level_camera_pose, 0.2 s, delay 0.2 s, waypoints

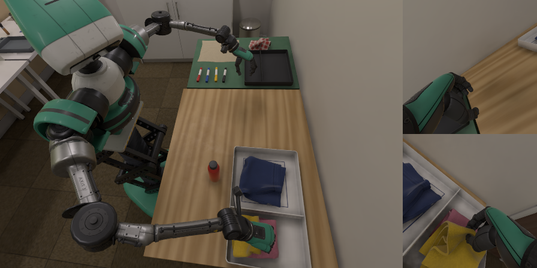R 119 791 108, -1 100 0, 99 1 -15, 4, tips 11 40 122, 21 57 125, 4 60 125, -13 55 122, -28 56 109. L 156 699 850, 5 99 -15, -98 8 19, 39, tips 15 -20 124, 21 -74 125, 4 -74 126, -13 -75 122, -27 -76 110. Base. Camera 876, -8 82 57, 99 10 0
R530698277499600500599501485004t500500500i500500500m500500500r500500500l500500500 L539675463505599485402508519039t500500500i500500500m500500500r500500500l500500500 B500500500

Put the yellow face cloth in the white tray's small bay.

R535701276500600500599500486001t506511496i500493497m500496498r500499500 L539675462505599485402508519039t500501500i500501500m500501500l500501500 B500499500
